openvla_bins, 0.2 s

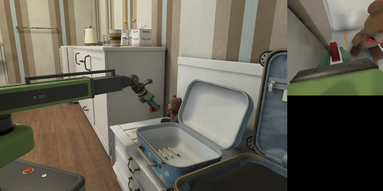R 73 77 1280, 53 64 56, 59 20 -78, 38. Camera 484, 0 -97 -25

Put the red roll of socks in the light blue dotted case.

128 113 124 128 128 128 84
